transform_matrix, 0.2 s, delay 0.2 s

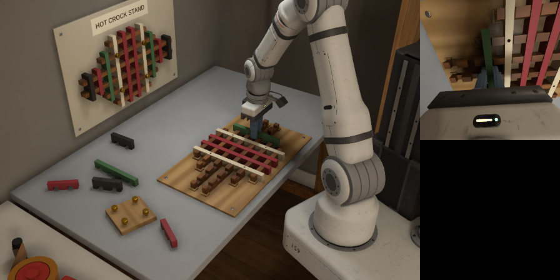R -18 -436 839, 0 -1 -100, 94 33 0, 13. Base. Camera 803 534 1671, -46 -69 -56, -83 56 -2
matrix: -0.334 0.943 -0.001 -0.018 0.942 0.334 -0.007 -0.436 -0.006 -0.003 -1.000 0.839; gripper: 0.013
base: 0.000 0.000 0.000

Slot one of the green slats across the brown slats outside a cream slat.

matrix: -0.334 0.943 -0.001 -0.017 0.943 0.334 -0.007 -0.435 -0.006 -0.003 -1.000 0.825; gripper: 0.000
